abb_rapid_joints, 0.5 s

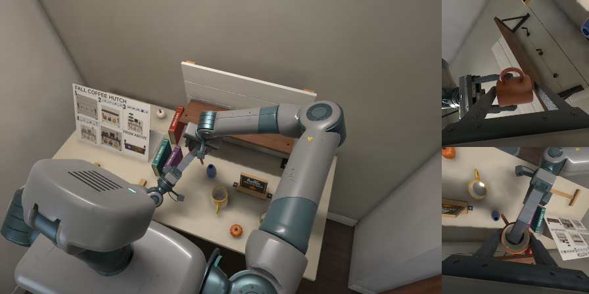R joints 96 10 -114 106 73 -48 -81, 559 111 272, 18 34 -92, -10 94 32, 70. L joints 27 41 -84 104 -96 -61 9, 565 113 257, 85 -39 35, 48 33 -81, 104. Torso joints 844. Base. Camera 13 -217 1200, 52 22 -83, 36 -93 -2
T_ROB_R: MoveAbsJ [95.7,10.4,-114.0,105.6,72.9,-48.3,-80.6], vmax, fine, tool0;
T_ROB_R: g_MoveTo 70.3;
T_ROB_L: MoveAbsJ [26.5,41.1,-83.5,104.3,-96.0,-61.5,8.9], vmax, fine, tool0;
T_ROB_L: g_MoveTo 103.7;
Set_torso [844.4];
Set_base [0.0,0.0,0.0];

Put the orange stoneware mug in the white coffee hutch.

T_ROB_R: MoveAbsJ [95.7,10.5,-114.0,105.8,72.5,-48.3,-80.3], vmax, fine, tool0;
T_ROB_R: g_MoveTo 60.1;
T_ROB_L: MoveAbsJ [26.5,41.2,-83.4,104.4,-95.9,-61.4,8.9], vmax, fine, tool0;
T_ROB_L: g_MoveTo 69.5;
